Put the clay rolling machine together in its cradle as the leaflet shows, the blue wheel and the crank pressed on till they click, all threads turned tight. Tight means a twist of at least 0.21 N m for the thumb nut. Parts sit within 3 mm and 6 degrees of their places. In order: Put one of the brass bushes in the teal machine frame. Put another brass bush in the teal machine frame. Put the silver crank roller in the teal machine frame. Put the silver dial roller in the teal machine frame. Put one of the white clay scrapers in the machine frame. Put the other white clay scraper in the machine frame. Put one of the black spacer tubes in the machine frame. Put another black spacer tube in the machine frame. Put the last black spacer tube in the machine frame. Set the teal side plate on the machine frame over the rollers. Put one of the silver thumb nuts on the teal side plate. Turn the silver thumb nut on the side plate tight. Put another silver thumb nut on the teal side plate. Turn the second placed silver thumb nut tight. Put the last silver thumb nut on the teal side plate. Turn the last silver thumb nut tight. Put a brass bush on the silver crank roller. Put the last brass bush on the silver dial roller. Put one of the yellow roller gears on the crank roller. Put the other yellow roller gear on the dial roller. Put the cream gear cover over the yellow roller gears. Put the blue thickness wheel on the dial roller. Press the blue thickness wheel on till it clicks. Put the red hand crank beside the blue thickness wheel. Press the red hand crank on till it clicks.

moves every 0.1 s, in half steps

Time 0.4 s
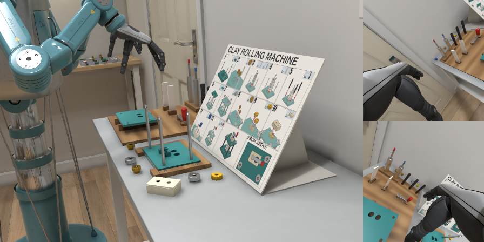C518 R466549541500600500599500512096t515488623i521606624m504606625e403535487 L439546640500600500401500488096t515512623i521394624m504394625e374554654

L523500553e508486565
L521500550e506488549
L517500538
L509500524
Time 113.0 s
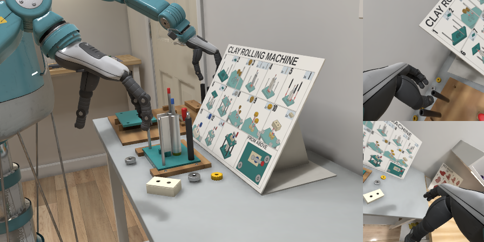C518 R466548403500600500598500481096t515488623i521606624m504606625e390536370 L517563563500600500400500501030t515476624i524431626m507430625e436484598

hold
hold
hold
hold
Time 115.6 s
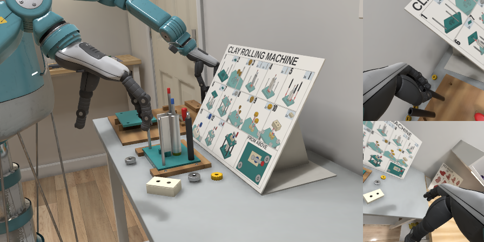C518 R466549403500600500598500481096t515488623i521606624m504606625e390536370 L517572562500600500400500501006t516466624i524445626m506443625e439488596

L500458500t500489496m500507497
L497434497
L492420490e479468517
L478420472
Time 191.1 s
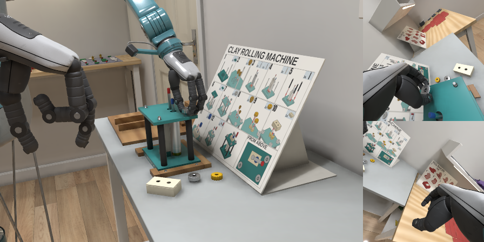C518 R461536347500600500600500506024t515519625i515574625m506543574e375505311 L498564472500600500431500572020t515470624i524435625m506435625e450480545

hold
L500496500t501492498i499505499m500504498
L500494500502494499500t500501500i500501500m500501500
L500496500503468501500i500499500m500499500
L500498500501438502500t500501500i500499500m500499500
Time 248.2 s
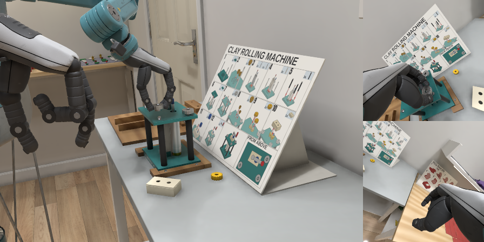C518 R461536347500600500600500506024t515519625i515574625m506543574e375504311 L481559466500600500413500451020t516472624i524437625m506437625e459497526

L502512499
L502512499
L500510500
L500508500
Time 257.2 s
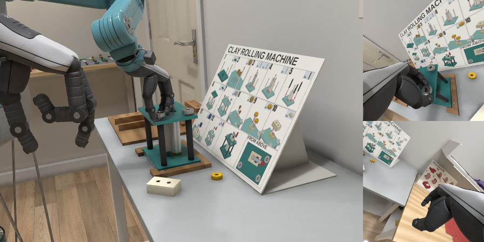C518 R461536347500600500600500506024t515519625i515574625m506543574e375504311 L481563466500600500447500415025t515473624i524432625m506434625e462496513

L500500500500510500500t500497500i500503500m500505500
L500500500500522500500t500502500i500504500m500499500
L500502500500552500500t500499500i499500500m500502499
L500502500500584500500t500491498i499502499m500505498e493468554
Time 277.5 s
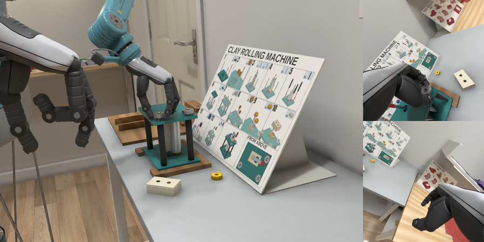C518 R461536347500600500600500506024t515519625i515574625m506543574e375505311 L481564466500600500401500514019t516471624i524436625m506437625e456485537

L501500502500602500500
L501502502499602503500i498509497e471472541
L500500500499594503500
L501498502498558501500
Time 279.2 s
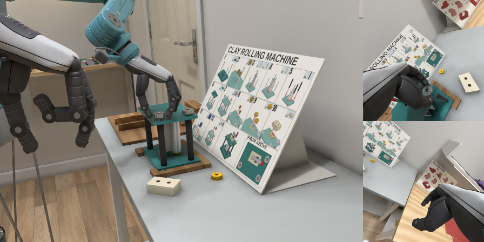C518 R461536347500600500600500506024t515519625i515574625m506543574e375505311 L481563467500600499401500488032t516477624i524429626m506429625e457492534

L499502498502392499500m500499500
L501502497502392499500e523530414
L499506498501398502500e517518423
L497502499501434502500i500501500
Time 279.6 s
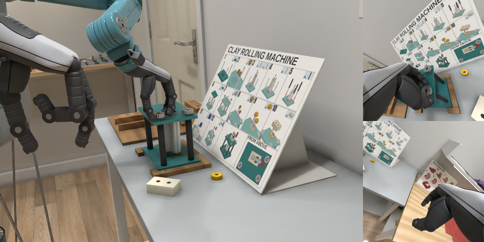C518 R461536347500600500600500506024t515519625i515574625m506543574e375505311 L481564466500600499439499421034t515478624i524428626m506428625e462497516

L499500498502474499500
L500500500
hold
Lt500497500i500503500m500502500
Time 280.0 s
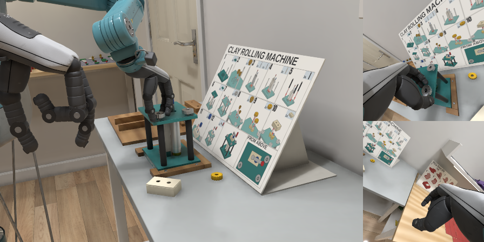C518 R461536347500600500600500506024t515519625i515574625m506543574e375505311 L481564466500600500449500414033t515478624i524429626m506428625e462498513

L500500500500502500500t500495500i500506500m500505500
Lt500495500i500506500m500505500
L500500500500504500500t500495500i500506500m500505500
L500500500500506500500t499500500m500505500e501490504
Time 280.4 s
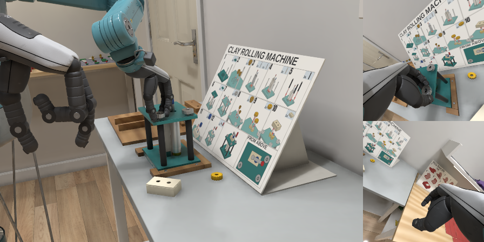C518 R461536347500600500600500506024t515519625i515574625m506543574e375505311 L481564466500600500447500415023t515473625i524435626m506434626e462498514

L500500500500512500500t500501500i500501500m500505500
L500500500500522500500t500498499i500503499m500501499
L500502500498552501500t501490498i499506498m500502498
L500500500498582501500t501485497i499508498m500504498e492470552
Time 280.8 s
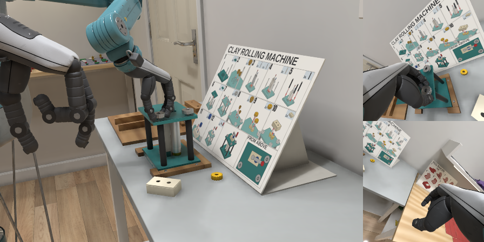C518 R461536347500600500600500506024t515519625i515574625m506543574e375505311 L481564466500600500425500434021t516472624i524437626m506436625e462495517

L498500501500598500500t501486496m500505498
L500500500500600500500t500485496i498509498m500506498e477466575
L501500502500600500500t500484495i498510497m500507497
L501500502500602500500t501482495i498511497m500508497e464464578
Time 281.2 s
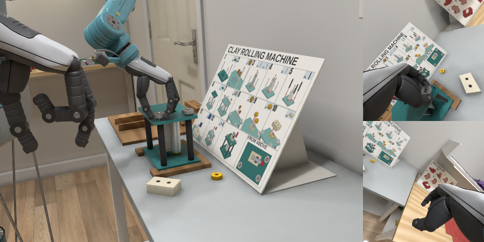C518 R461536347500600500600500506024t515519625i515574625m506543574e375504311 L481564466500600500400500503019t516471624i524437626m506436625e458488533

L499500503500602500500
L499500503501600502500
L499502503499598503500i498511496
L499502503499596503500
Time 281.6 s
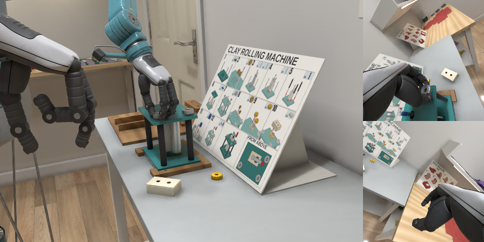C518 R461536347500600500600500506024t515519625i515574625m506543574e375504311 L481564466500600501429499571019t516470624i524436626m506436625e451480545

L501500502498564501500
L503500501498524501500
hold
hold
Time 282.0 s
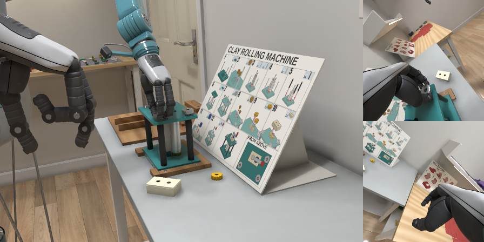C518 R461536347500600500600500506024t515519625i515574625m506543574e375504311 L481564466500600500445500583019t516470624i524436626m506436625e451474544

L501498502t500486495i498510497m500507497e496510506
L500496500500492500500t500494498i499504499m500503499
L498498501502458499500t500501500i500499500m500499500
L498498501502420499500i500499500m500499500
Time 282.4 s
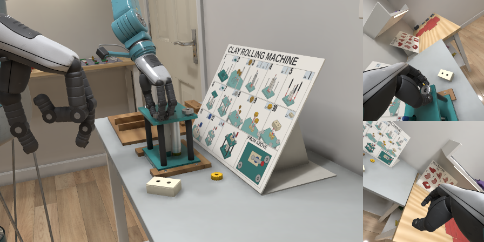C518 R461536347500600500600500506024t515519625i515574625m506543574e375504311 L481564466499600501429499570022t515472624i525434626m507434625e450480546

L501496502500398500500t501501500i500498500m500499500
L503498501499392498500t501502500i500498500m500499500e531544452
L502498499499392498500t500505500i500496499m500497499
L501498497499392498500t500506500i499495499m500495499e542536415
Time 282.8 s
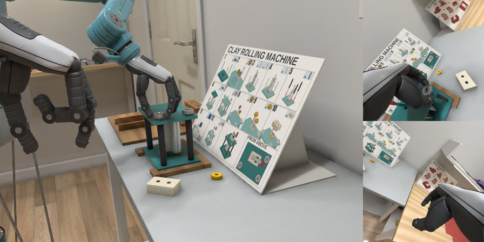C518 R461536347500600500600500506024t515519625i515574625m506543574e375505311 L481563467499600499400499498029t516475624i525431625m507431625e454490538

L499500498502392499500t500504500i499496500m500497500e541526407
L499502498502392499500t500502500i499499500
L501504497503392501500e523532414
L499504498501398502500e520508419
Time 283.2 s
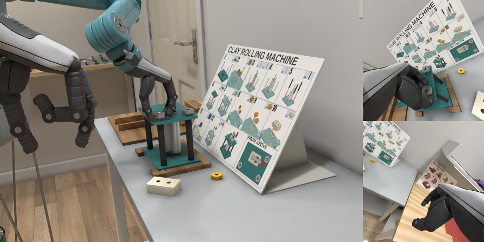C518 R461536347500600500600500506024t515519625i515574625m506543574e375505311 L481564466499600499432499427034t516478624i524429625m507429625e461497520

L499500498502434499500e514490447
L500500500502474499500
hold
L500500500
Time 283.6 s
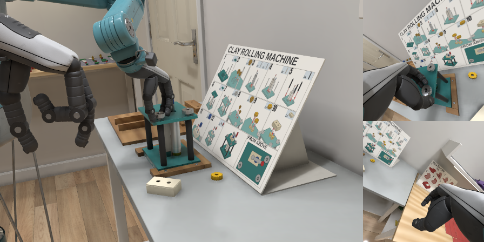C518 R461536347500600500600500506024t515519625i515574625m506543574e375505311 L481564466500600500449500414034t516478624i524429625m507429625e463496513

Lt500498500i500502500m500502500
L499500498500502500500t500495500i500505500m500505500
L500500500m500505500
L500500500500504500500t499495500i500505500m500505500
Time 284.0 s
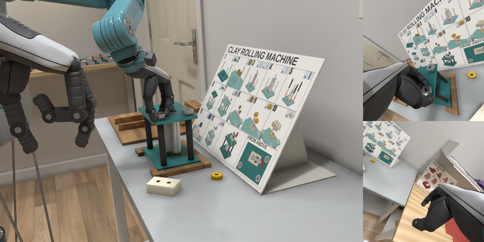C518 R461536347500600500600500506024t515519625i515574625m506543574e375505311 L481564466500600500448500415025t516474624i524433625m507434625e463496513

L500500500500504500500t499496500i500505500m500505500
L500500500500510500500t500501500i500502500m500505500
L500500500500522500500t500495499i500502499m500502499
L500500500500552500500t501487496i499505498m499504497
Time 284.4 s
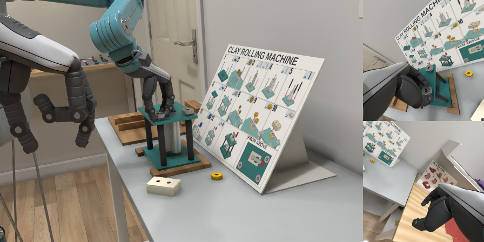C518 R461536347500600500600500506024t515519625i515574625m506543574e375505311 L481564466500600500436500423022t516472624i524435625m507436625e463495515

L500500500500584500500t501486496m499504497e492468552
L501500502497598499500t501488497m500505498
L501500502498600501500t500487496i499507498m500506498e478462577
L501498502500602500500t500485496i499508498m500507498
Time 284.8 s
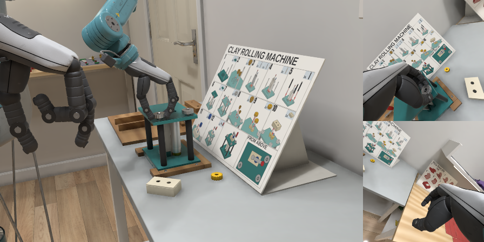C518 R461536347500600500600500506024t515519625i515574625m506543574e375505311 L481564466500600500403500475020t516471624i523435625m506436625e460488528

L501498502500602500500t500483495i499509498m500508498e464468578
L501500502500602500500m500508497
L501500502498602501500
L501500502499602503500
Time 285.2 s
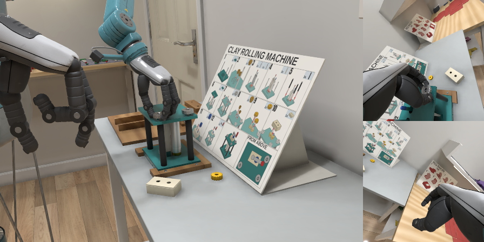C518 R461536347500600500600500506024t515519625i515574625m506543574e375505311 L481564466500600501413500549019t516470624i524435625m506436625e452482543

L498500501499596503500
L500498500498562501500
L503498501497522499500
hold
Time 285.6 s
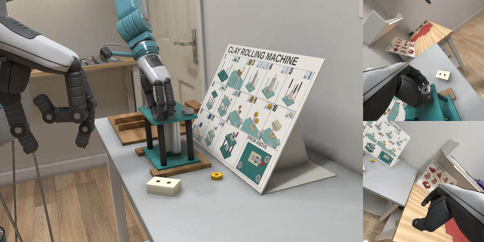C518 R461536347500600500600500506024t515519625i515574625m506543574e375505311 L481564467500600500445500583019t516470624i524435625m506436625e451474544

L500498500500500500500
hold
Lt500487497i499508498m500507498
L500496500t500495499i500503499m500503499
L500496500500496500500t500501500i500499500m500499500e496510506
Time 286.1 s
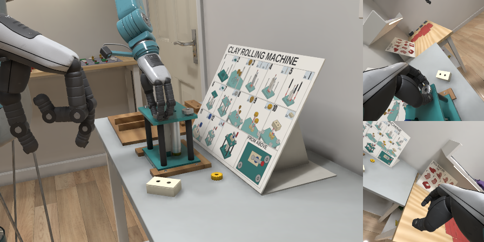C518 R461536347500600500600500506024t515519625i515574625m506543574e375505311 L481564467500600500444500583021t516471624i524435626m506436625e451474544

L497498499501460502500i500499500e489546517
L498498501501418502500t500501500i500498500m500498500
L501498502500396500500t500502500i500497500m500498500
L503498501499392498500t500505500i499495500m500496499e529548452
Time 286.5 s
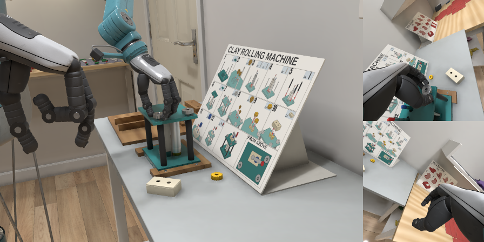C518 R461536347500600500600500506024t515519625i515574625m506543574e375504311 L481563467499600500412499547025t516473624i524432626m506433626e450485545

L501500497501392497500
L501500497501392497500i500498500m500497500e543536417
L499500498502392499500e540526410
L500502500502392499500t500501500e532526411
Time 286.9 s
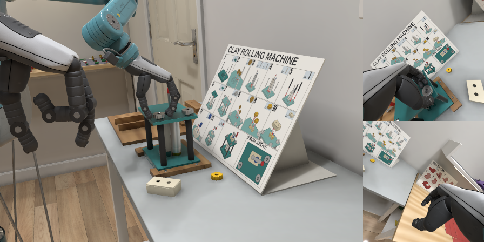C518 R461536347500600500600500506024t515519625i515574625m506543574e375505311 L481563466500600499405499469033t515477624i524429626m506429625e459493528

L500504500502392499500
L497504499503396501500e516522425
L497504499503432501500
Le505494479
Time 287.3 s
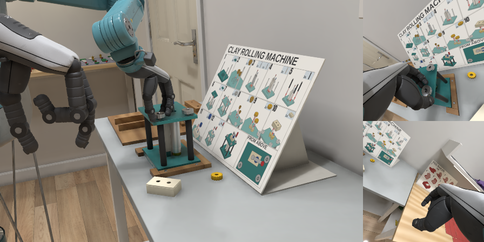C518 R461536347500600500600500506024t515519625i515574625m506543574e375505311 L481564466500600500448500415034t515477624i524429626m506429625e462497514

L500500500500496500500
hold
Lt500498500i500503500m500502500
Lt500495500i500506500m500505500
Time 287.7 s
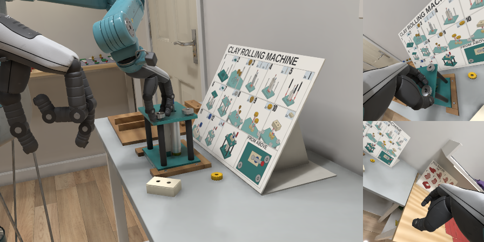C518 R461536347500600500600500506024t515519625i515574625m506543574e375504311 L481564466500600500448500414031t515476624i524430626m506430625e462497513

Li500506500m500505500
Lt500496500i500506500m500505500
Lt500496500i500506500m500505500
Lt500501500i500502500m500505500
Lt500496499i499504499m500502499
Lt501485496i498509497m500506497
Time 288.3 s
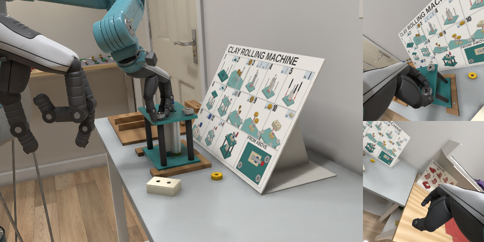C518 R461536347500600500600500506024t515519625i515574625m506543574e375504311 L481564466500600500448500414021t516473624i524437626m506436625e462496513

Lt502478493i498511496m500508496
hold
L500500500500502500500t501479493i498512496m500509496
L500500500500514500500
L500500500500530500500t501479493i498513496m499510496
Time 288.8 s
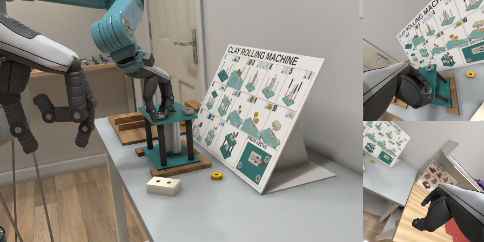C518 R461536347500600500600500506024t515519625i515574625m506543574e375504311 L481564466500600500445500417019t516471624i524437626m506437625e462496514

L500500500500558500500
L500500500498584501500e493468554
L498500501498596501500t502477492m500510496
L499500503500600500500t503474491i497514495m500511495e477464580
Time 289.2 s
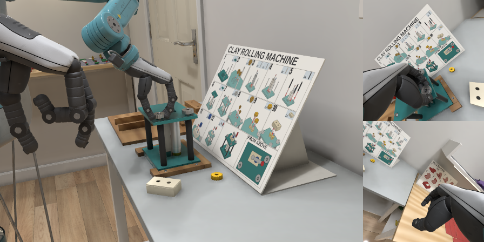C518 R461536347500600500600500506024t515519625i515574625m506543574e375505311 L481564466500600500405500467019t515471624i524437626m506437625e461491524

L499500503500600500500t503472490i497516495m500512495
L499500503500600500500e464466578
L499500503498600501500t502473490
L501500502499600503500i497517494
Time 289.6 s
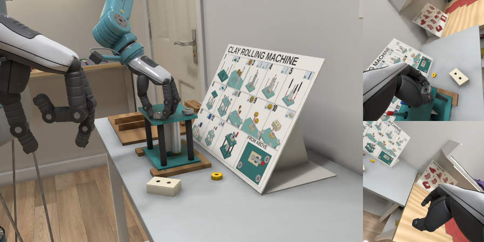C518 R461536347500600500600500506024t515519625i515574625m506543574e375504311 L481564466500600500409500541018t516470624i524437626m506437625e454484540

L499500503501600502500
L499500503500596500500
L501500502498562501500
L503500501498522501500
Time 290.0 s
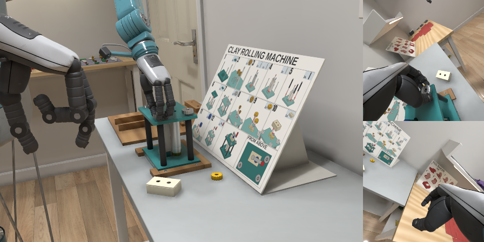C518 R461536347500600500600500506024t515519625i515574625m506543574e375504311 L481564466500600500445500583018t515470624i524437626m506437625e451475544

hold
hold
L501496502t501485495i498510497m500507497e496506506
L501496502500492500500t500499500i500501500m500501500
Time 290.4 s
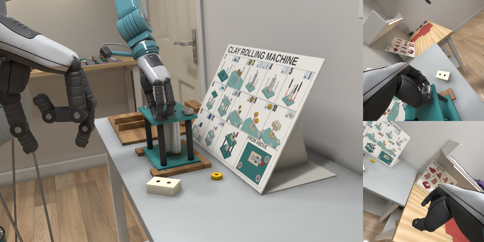C518 R461536347500600500600500506024t515519625i515574625m506543574e375504311 L481564466500600500444500583019t515471624i524436626m506436625e451475545

L498498501501458502500t500501500i500499500m500499500
L500498500501420502500t500501500i500499500m500499500
L501498502500398500500t501502500i500498500m500499500
L503498501501392497500t500503500i499498500m500499500e530546454
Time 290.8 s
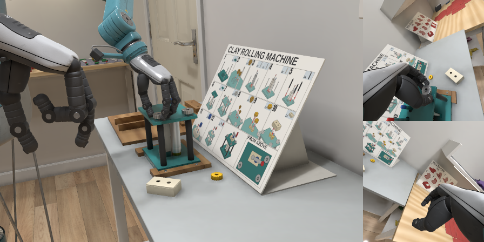C518 R461536347500600500600500506024t515519625i515574625m506543574e375504311 L481563467499600500407499537025t515473624i525433627m506433626e450486545

L502498499501392497500t500506500i499492499m500494499
L501498497501392497500t500504500i499494499m500495499e543536417
L499500498500392500500i500497499e541526407
L499502498500392500500t500501500m501499500
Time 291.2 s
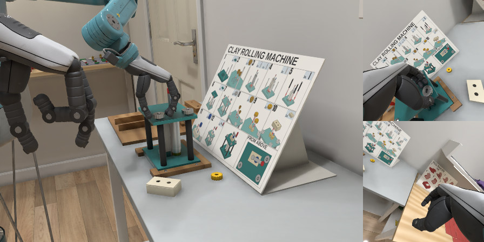C518 R461536347500600500600500506024t515519625i515574625m506543574e375505311 L481563466500600499409499459034t515477624i524428625m506429625e459493529

L501504497502392499500i500501500e521534417
L499504498503398501500e517518421
L499502498503434501500
L499500498502474499500e505496481
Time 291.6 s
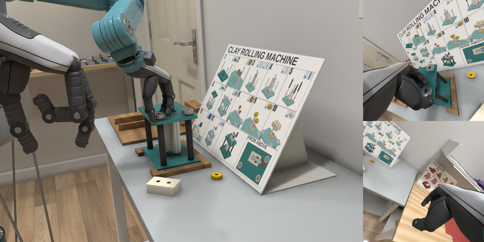C518 R461536347500600500600500506024t515519625i515574625m506543574e375504311 L481564466500600500448500415034t515478624i524429626m507428625e462498514

hold
hold
L500500500t500498500i500503500m500502500
Lt500495500i500506500m500505500
hold
